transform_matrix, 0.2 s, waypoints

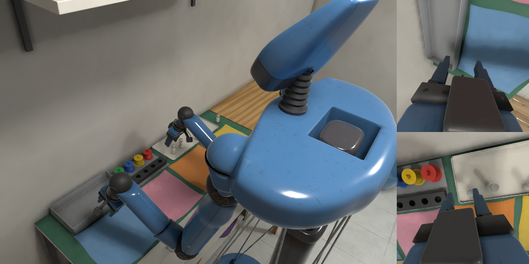R 637 -187 101, 38 0 -93, 1 -100 0, 46. L 522 311 134, 45 0 -89, -89 0 -45, 60. Base. Camera -190 759 1113, 46 -66 -60, -79 -61 7
right matrix: 0.926 0.007 0.378 0.637 0.006 -1.000 0.001 -0.187 0.378 0.001 -0.926 0.101; gripper: 0.046
left matrix: -0.003 -0.893 0.449 0.522 -1.000 0.003 0.000 0.311 -0.001 -0.449 -0.893 0.134; gripper: 0.060
base: 0.000 0.000 0.000

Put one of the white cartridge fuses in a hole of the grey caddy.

right matrix: 0.926 0.005 0.377 0.638 0.006 -1.000 -0.002 -0.201 0.377 0.004 -0.926 0.092
left matrix: -0.002 -0.893 0.449 0.522 -1.000 0.003 0.000 0.311 -0.001 -0.449 -0.893 0.134
